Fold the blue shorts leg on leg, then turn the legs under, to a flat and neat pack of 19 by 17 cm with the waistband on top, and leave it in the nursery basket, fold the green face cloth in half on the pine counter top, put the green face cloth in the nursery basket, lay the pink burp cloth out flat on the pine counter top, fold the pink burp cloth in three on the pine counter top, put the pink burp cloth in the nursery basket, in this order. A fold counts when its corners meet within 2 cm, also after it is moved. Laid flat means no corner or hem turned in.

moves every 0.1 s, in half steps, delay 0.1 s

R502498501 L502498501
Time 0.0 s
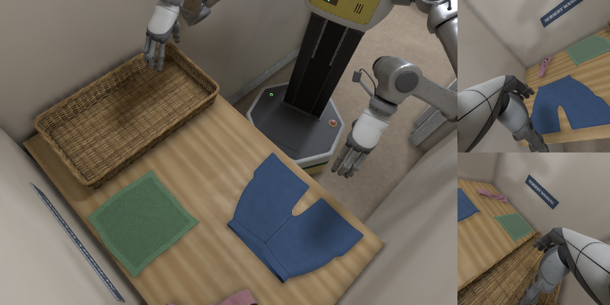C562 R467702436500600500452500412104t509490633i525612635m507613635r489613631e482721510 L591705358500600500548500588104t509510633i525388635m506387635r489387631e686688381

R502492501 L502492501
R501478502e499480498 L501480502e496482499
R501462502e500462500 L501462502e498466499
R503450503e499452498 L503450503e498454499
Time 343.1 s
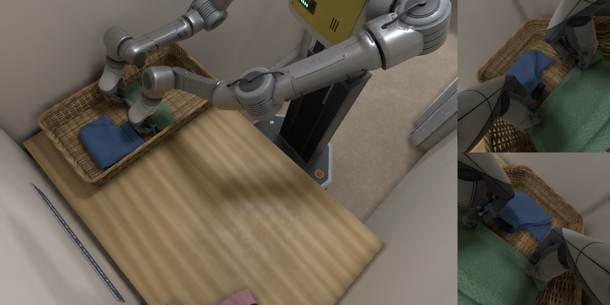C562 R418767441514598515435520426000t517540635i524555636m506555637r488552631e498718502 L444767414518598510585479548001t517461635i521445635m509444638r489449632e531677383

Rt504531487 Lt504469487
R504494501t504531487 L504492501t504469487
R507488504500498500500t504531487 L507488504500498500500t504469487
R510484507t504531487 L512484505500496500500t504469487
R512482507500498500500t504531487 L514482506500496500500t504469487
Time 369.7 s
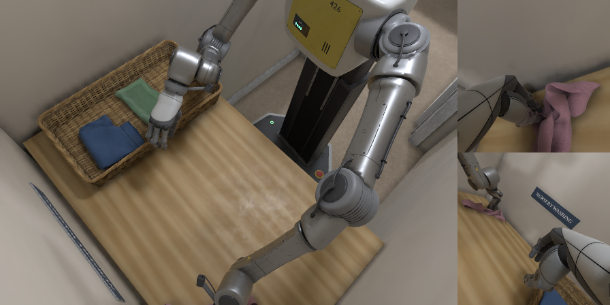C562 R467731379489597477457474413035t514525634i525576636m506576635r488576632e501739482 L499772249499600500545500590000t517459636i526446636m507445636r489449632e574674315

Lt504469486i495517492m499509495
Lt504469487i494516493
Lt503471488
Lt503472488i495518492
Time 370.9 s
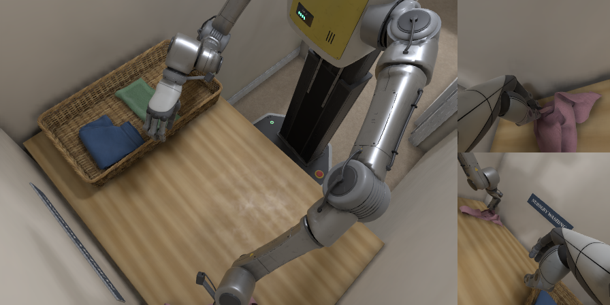C562 R467718379488597477457474413035t514525634i525576636m506576635r488576632e501728481 L499760249499600500545501590000t518453634i526444636m506447635r489449632e574662315

R501456502e498456499 L502454506t503475488e491464507
R501456504e498456499 L502454506t503475488i494518492e493464506
R501462504e500458500 L502458506t503475488e491470507
R501476504e505466503 L504472505t503475489e489484511
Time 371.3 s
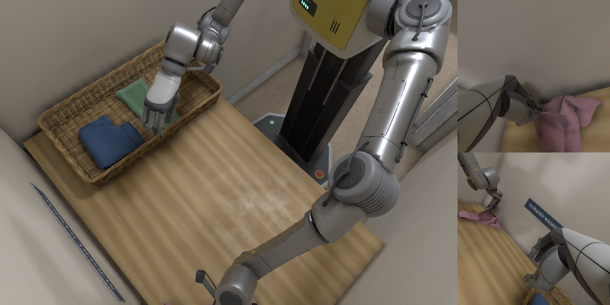C562 R467709379489597477457474413035t514525634i525576636m506576635r488576632e501718481 L499750248499600500545500590000t518453634i527445636m506447635r489449632e574652315

R501490502 Lt503475489
Lt503475489
Lt503475489
Lt503475489
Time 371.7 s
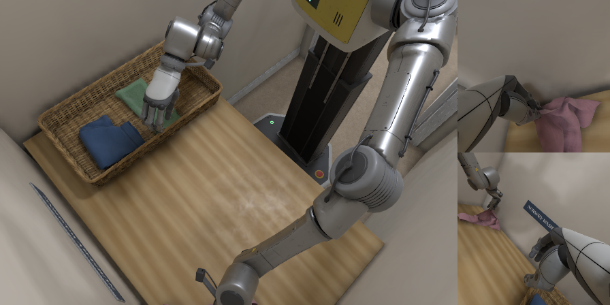C562 R467706379489597477457474413035t514525634i525576636m506576635r488576632e502714482 L499748249499600500545500590000t518453634i527445636m506447635r489449632e574649315

Lt503475489
Lt503475489
L502486506498500501500t503475488
L502474508496500501500t503475488
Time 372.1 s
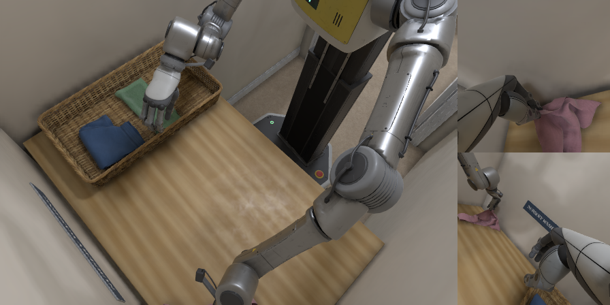C562 R467706379488597477457474413035t514525634i525576636m506576635r488576632e501714482 L499747249499600500545501590000t518452634i527446636m506447635r489449632e574649315

L502464508494500502500t503475488
L504458507t503475489
L503454510497500503500t503475489
L501452510495500504500t503475489
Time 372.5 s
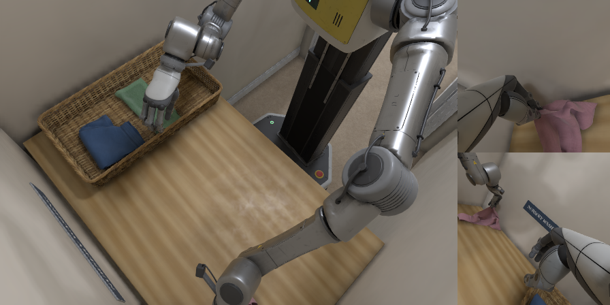C562 R467706379489597477457474413035t514525634i525576636m506576635r488576632e501714482 L499740249498600496544504589000t518452634i527446636m506447635r489449632e577644312

L501450512492500502500t503475488e510464491
L497448513494500502500t503475488e507464494
L497446513494502502500t503475488e509466493
L498444515495502504500t503475489
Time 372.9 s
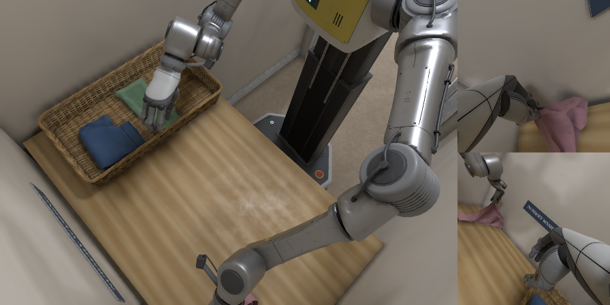C562 R467706379489597477457474413035t514525634i525576636m506576635r488576632e501714482 L498730251496600492544509589000t518452634i527446636m506447635r489449632e582636310

L498444515495502504500t503475489
L496442516493500504500t503475489
L495442520493502504500t503475488
L493442521493502504500t503475488
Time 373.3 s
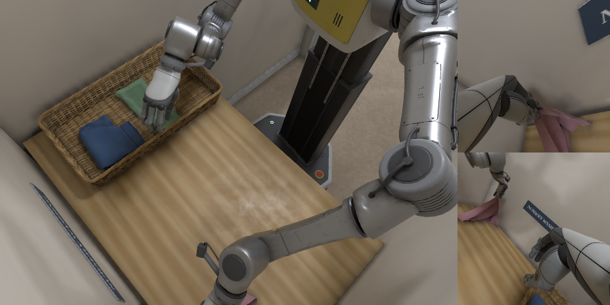C562 R467706379489597477457474413035t514525634i525576636m506576635r488576632e501714482 L497718253494599486545515588000t518452634i527445636m506447635r489449632e586629308

L495444520495502504500t503475488e502468499
L494444522495502504500t503475489
L494444522493502504500t503475489
L492444523493502504500t503475489
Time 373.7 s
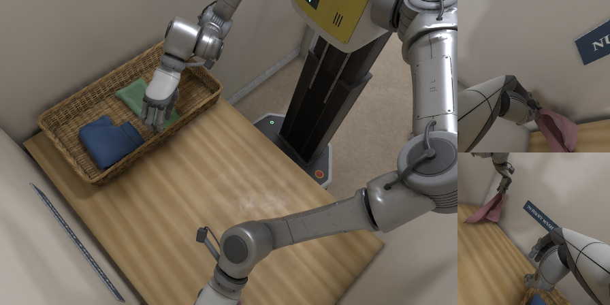C562 R467706379489597477457474413035t514525634i525576636m506576635r488576632e501714482 L496707257490598482546520587000t518452634i527446636m506447635r489449632e590621307

L490446525493502504500t503475488
L487446528493504504500t503475488
L486446533493504504500t503475488e497476503
L486446533493504504500t503475488e499472504
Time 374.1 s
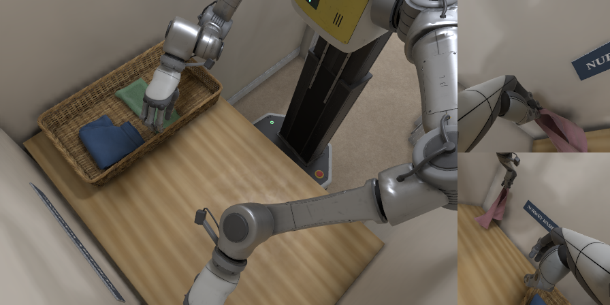C562 R467706379489597477457474413035t514525634i525576636m506576635r488576632e501714482 L493696262487596477547527584000t518452634i527446636m506447635r489449632e593616307

L485446535493504506500t503475489e499474504
L483448538495504504500t503475489
L480448541495504504500t503475489
L478450541493506504500t503475488
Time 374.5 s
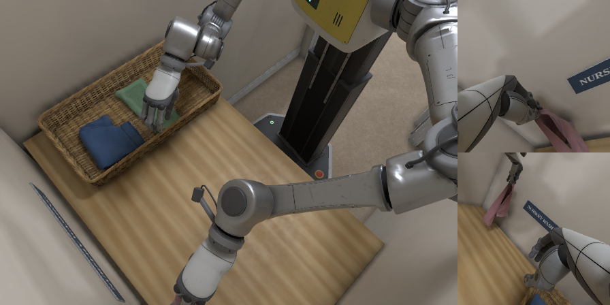C562 R467706379488597477457474413035t514525634i525576636m506576635r488576632e501714482 L489685268483595473548532581000t518452634i527445636m506447635r489449632e593610307

L479452543493506504500t503476488
L477452546493506506500t503475488
L475454546493506506500t503475489
L475456546493506504500t503475489e480480510
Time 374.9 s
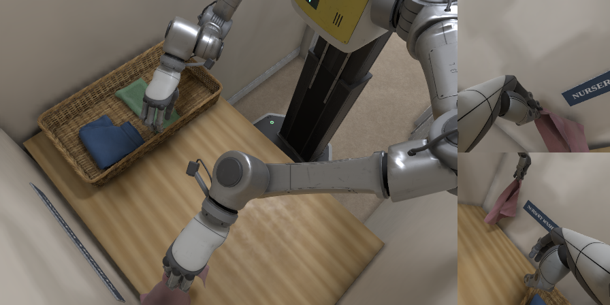C562 R467706379489597477457474413035t514525634i525576636m506576635r488576632e501714482 L484675277478592469550538577000t518452634i527446636m506447635r489449632e593606308

L474458549495506504500t503475489
L475460551495506504500t503476488
L475462551495506504500t503476488
L476464548493506504500t503476489
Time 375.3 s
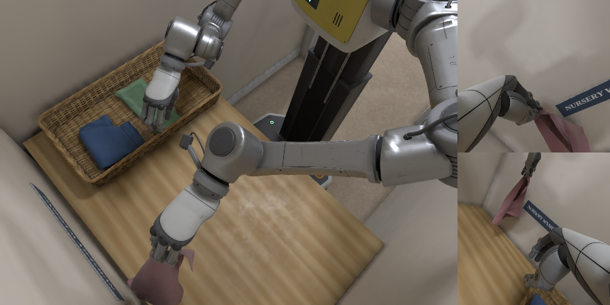C562 R467706379489597477457474413035t514525634i525576636m506576635r488576632e501714482 L478666287474590466552543574000t518452634i527446636m506447635r489449632e590603310

L474464549495506504500t503476489e472488512
L474466549495506504500t503476489e471484514
L474468547495506504500t503476489e473486514
L475470546495508504500t503476489
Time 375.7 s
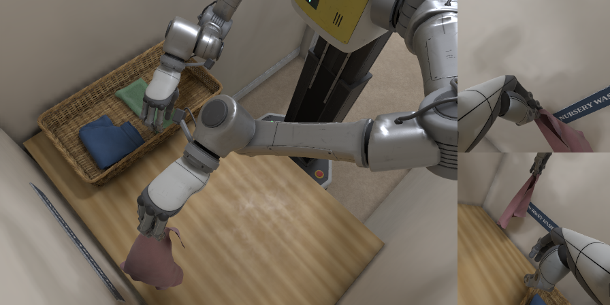C562 R467706379488597477457474413035t514525634i525576636m506576635r488576632e501714482 L473659296470588463554547569000t518452634i527445636m506447635r489449632e585599312

L475474546497506503500t503476489
L479476543497506503500t503476489
L478478541495506504500t503476489
L480478539495506504500t503476489e473492514
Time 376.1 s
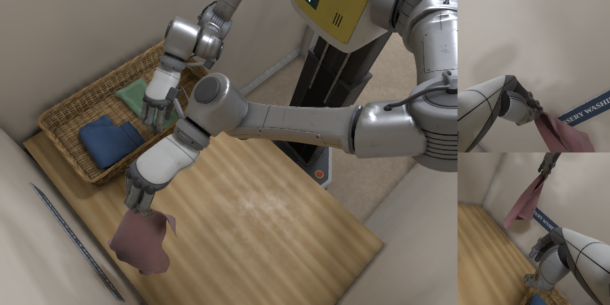C562 R467706379489597477457474413035t514525634i525576636m506576635r488576632e501714481 L467654305467586462556550565000t518451634i527445636m506447635r489449632e581598314

L481480536497504503500t502477489
L482484534499504502500t502477489
L490488524t502477489
L497492511498502501500t502477489
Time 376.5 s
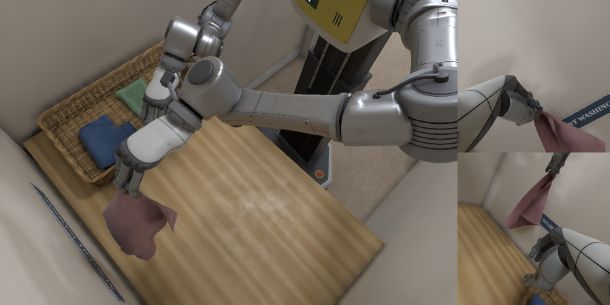C562 R467706379489597477457474413035t514525634i525576636m506576635r488576632e501714481 L463651312464585461557553562000t518451634i528445636m506447635r489449632e577596316

Lt502477489
Lt502477489
Lt502477489
Lt502477489
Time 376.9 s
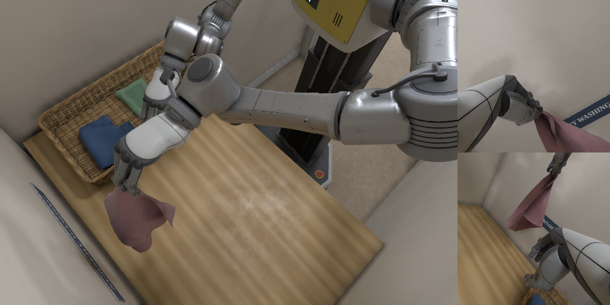C562 R467706379489597477457474413035t514525634i525576636m506576635r488576632e501714481 L462650312464584461558554562000t518451634i528445636m506447635r489449632e576596317

Lt502477489
Lt502477489
Lt502477489
Lt502477489
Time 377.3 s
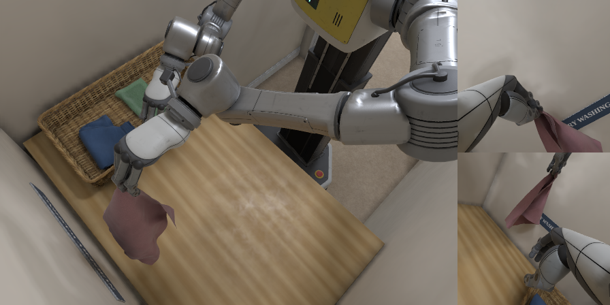C562 R467706379489597477457474413035t514525634i525576636m506576635r488576632e501714481 L462650312464584461558554562000t518451634i528445636m506447635r489449632e576596317

Lt502477489
Lt502477489
Lt502477489
Lt502477489
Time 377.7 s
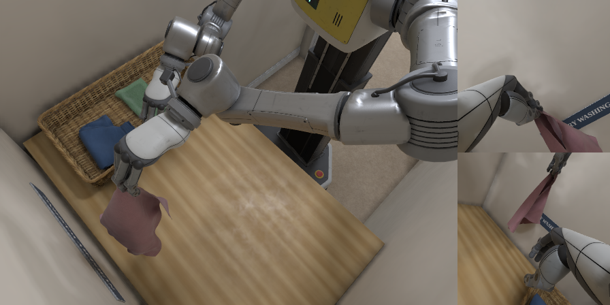C562 R467706379489597477457474413035t514525634i525576636m506576635r488576632e501714482 L462650312464584461558553562000t518451634i528445636m506447635r489449632e576596317

Lt502477489
Lt502477489
Lt502477489
Lt502478489
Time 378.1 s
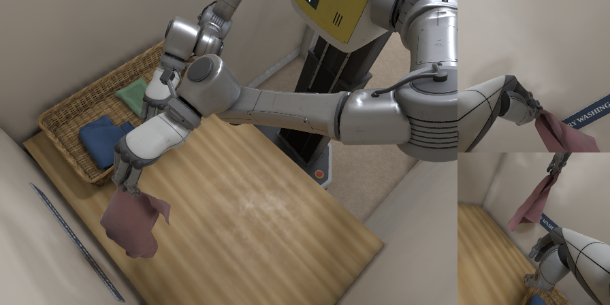C562 R467706379489597477457474413035t514525634i525576636m506576635r488576632e501714482 L462650312464584461558553562000t519450633i528444636m506451633r489449632e576596317

Lt502479490
Lt502480490
Lt502481491
Lt502481491
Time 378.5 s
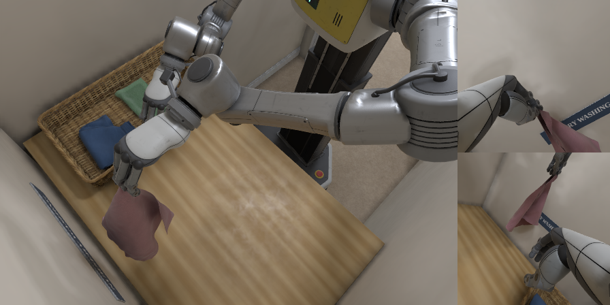C562 R467706379489597477457474413035t514525634i525576636m506576635r488576632e501714481 L462650312464585461558553562000t519447632i529443637m506452632r489449632e576596317

Lt502481491
Lt502481491
Lt502481491
Lt502481491
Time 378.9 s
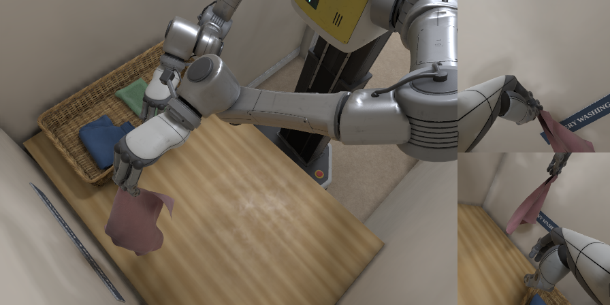C562 R467706379489597477457474413035t514525634i525576636m506576635r488576632e501714481 L462650312464584461558553562000t519447632i529443637m506452632r489449632e576596317

Lt502481491
Lt502481491
Lt502481491
Lt502481491
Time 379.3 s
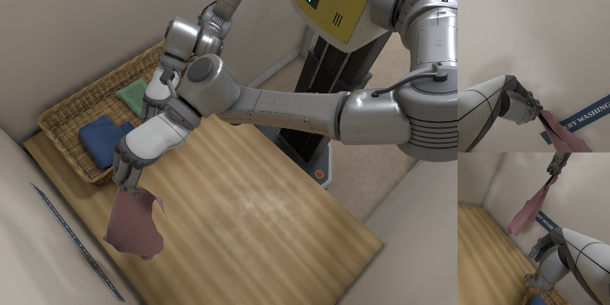C562 R467706379489597477457474413035t514525634i525576636m506576635r488576632e501714481 L462650312464585461558553562000t519447632i529442637m506451633r489449632e576596317

Lt502481491
Lt502482491
Lt502482491
Lt502482491
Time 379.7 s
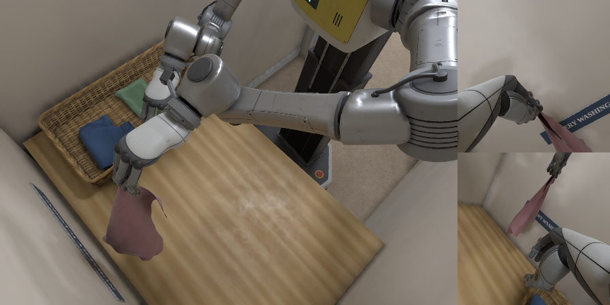C562 R467706379489597477457474413035t514525634i525576636m506576635r488576632e501714481 L462650312464585461558553562000t519447632i529442637m506451633r489449632e576596317

Lt502482491
Lt502482491
Lt502482491
Lt502482491
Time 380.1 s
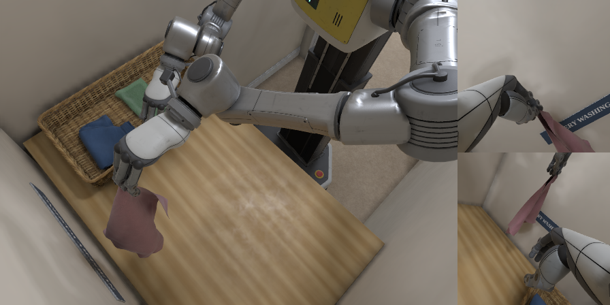C562 R467706379489597477457474413035t514525634i525576636m506576635r488576632e501714481 L462650312464584461558553562000t519447632i529442637m506451633r489449632e576596317

Lt502481491
Lt502481491
Lt502482491
Lt502482491
